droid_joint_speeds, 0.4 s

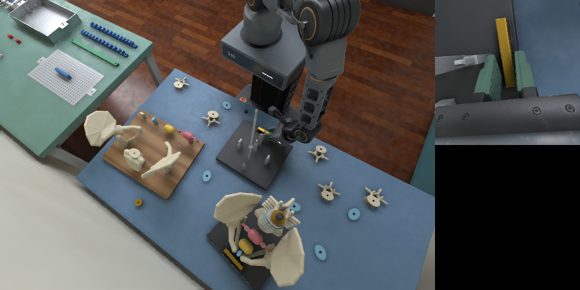R joints -58 65 102 -29 46 -11, 285 240 51, 5 -58 -82, -100 -10 1, 21. Torso joints 582. Base. Camera 696 382 868, -26 -31 -91, -65 76 -7

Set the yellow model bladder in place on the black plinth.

[-0.07, -0.19, 0.00, 0.13, 0.18, -0.09, 0.77, 0.000, 0.000, 0.000, 0.000]
